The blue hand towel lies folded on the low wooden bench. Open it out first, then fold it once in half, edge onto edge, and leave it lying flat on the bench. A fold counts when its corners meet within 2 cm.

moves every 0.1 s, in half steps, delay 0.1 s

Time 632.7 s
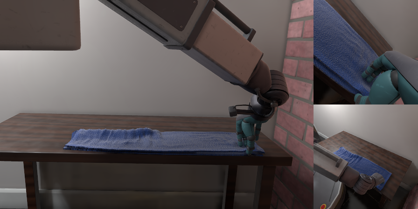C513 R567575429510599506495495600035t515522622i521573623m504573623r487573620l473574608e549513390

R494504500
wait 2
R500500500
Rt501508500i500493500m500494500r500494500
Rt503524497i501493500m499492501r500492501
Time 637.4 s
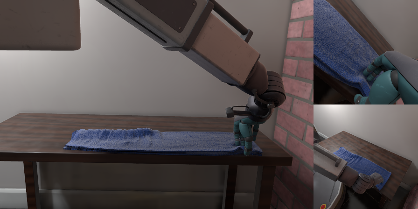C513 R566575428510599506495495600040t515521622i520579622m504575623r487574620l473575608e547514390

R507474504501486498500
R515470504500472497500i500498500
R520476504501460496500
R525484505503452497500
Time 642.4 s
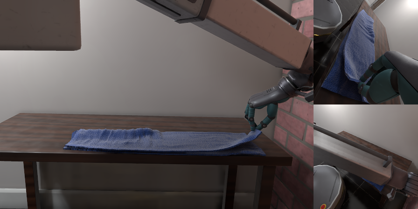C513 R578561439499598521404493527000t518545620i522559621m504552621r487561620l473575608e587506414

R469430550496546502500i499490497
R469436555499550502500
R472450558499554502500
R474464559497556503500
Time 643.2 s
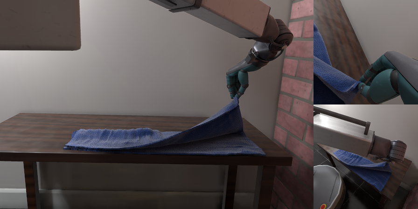C513 R567542462509599512448494585000t518544620i521558621m504552621r487561620l473575608e562487420

R489500569500558503500
R495516574500558503500
R500528578502556501500
R504534579500556500500
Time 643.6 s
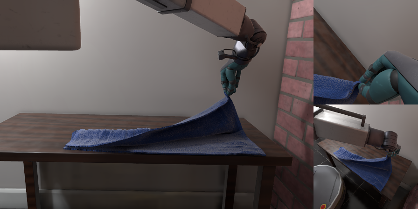C513 R565543477511599507486494599000t517544620i521557621m504552621r487561620l473575608e550487429

R505538578499556502500
R508544575500556503500
R514552570502554501500
R522566563501552498500
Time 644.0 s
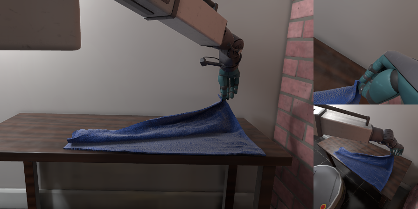C513 R566551492511599502526495596000t517544620i521557621m504552621r487561620l473575608e542493444

R527576554501548498500
R530578549501544498500
R529574543498542499500
R524560536498534499500
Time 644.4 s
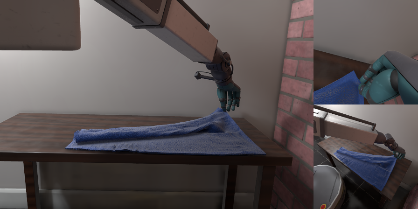C513 R572566503511599499557495582000t517544620i521557621m504552621r487561620l473575608e539506459

R519544527500524497500
R511524515500514497500
hold
R501502498500500500500
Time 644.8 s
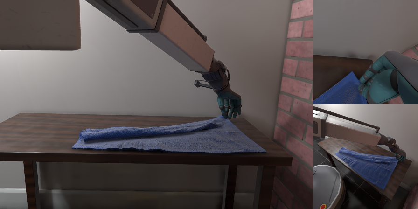C513 R575574508512599497569494572000t517544620i521556621m504552621r487561620l473575608e539514468

hold
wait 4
R501498498
hold
hold
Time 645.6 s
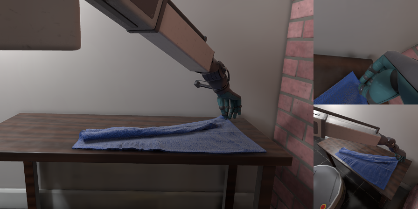C513 R575574507512599497568494573000t517544620i521556621m504552621r487561620l473575608e539515468

hold
Rt498487502i500507502m500510502r500502500l500490500
R501498498t498481502i499512502m500513502r500505500l500493500
R501496498t498477501i499517502m500513501r500508500l500499500
R501494498t500487500i500512500m500512500r500509500l500505500
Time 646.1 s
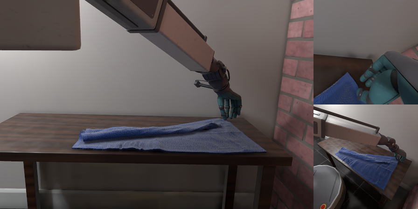C513 R575574507512599497568494573019t515530622i521565623m504563623r487564620l473568608e539514468

R502492501t500495500i500506500m500509500r500508500
R502488501l500504500
R500484500t500501500i500500499
R498476496500498500500
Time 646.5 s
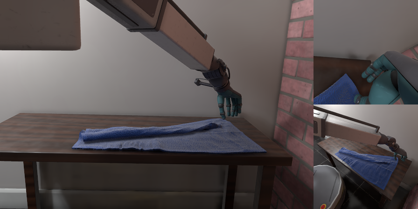C513 R575572507512599497568494573037t515521622i521574623m504573623r487573620l472574608e539513468

R483466489500490500500
R464456480500478500500
R442446472500464500500
R428444468500456500500
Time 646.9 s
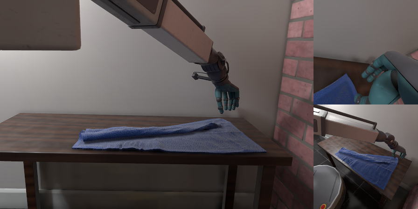C513 R570564505512599498560494580036t515522622i521573623m504573623r487574620l472575608e537507464

R412458465500448503500
R401478466500444503500
R393488465500440503500
R393492465500440503500
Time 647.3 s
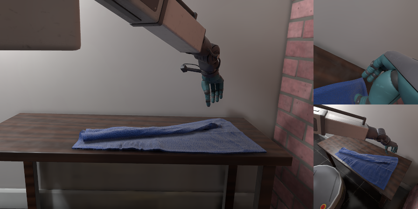C513 R551556498512599502527494596036t515522622i521573623m504573623r487574620l472575608e528499452

R393492465500440506500
R392492467500440506500
R392490467499440504500
R393492465499440504500
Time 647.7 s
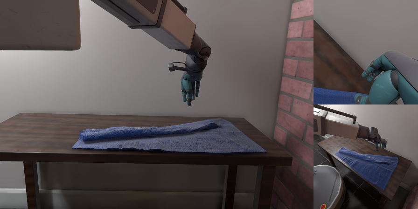C513 R528554491508599507485495599036t515522622i521573623m504573623r487574620l472575608e519496443

R395494464499440504500
R393496462498442506500
R394500458495444506500
R397506452494446508500
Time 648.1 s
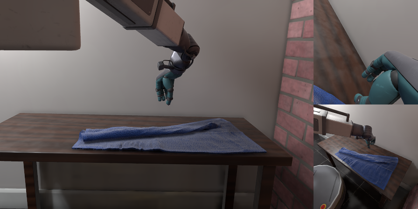C513 R506553483503600508446495584036t515522622i521573623m504573623r487574620l472575608e511494439

R398510451492448506500
R399510449491450508500
R398508448491450508500
R398510448491450508500
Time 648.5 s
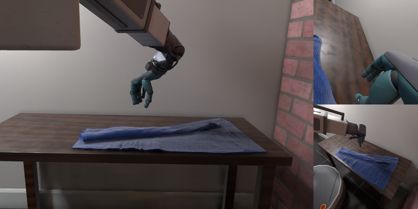C513 R484554473497600503420496560036t515522622i521573623m504573623r487574620l472575608e500495438

R398510448491450508500
R399512446491452508500
R407520440490460505500
R415528434490470505500
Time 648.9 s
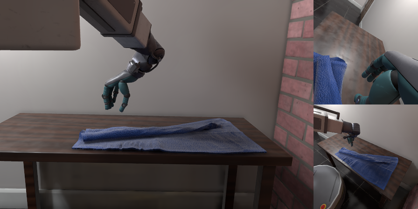C513 R463557462494600496405495529036t515522622i521573623m504573623r487574620l472575608e487496439

R424532428489478504500
R433534428490484502500
R445530438493488502500
R458522454495492503500
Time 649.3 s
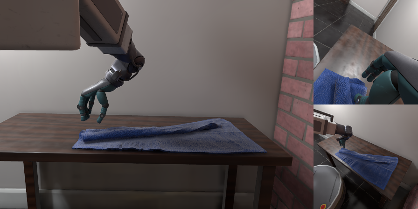C513 R448563447494599489401495515036t515522622i521573623m504573623r487574620l472575608e474501433

R477512475
R492504491497498500500
hold
hold
